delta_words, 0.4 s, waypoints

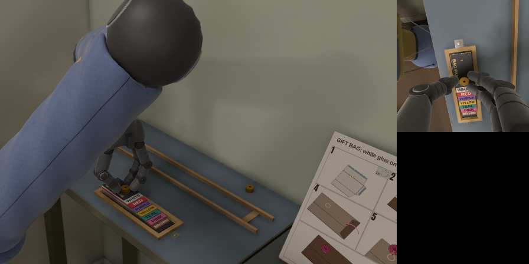R -150 720 1035, 1 100 0, 82 -1 57, 17, tips 0 -21 176, 15 19 178, -15 20 178. Base. Camera 775, 2 48 87, 100 -4 0

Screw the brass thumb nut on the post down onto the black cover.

R right 0 tipaway 0 close 9t500504500i500495500m500495500 B500500500
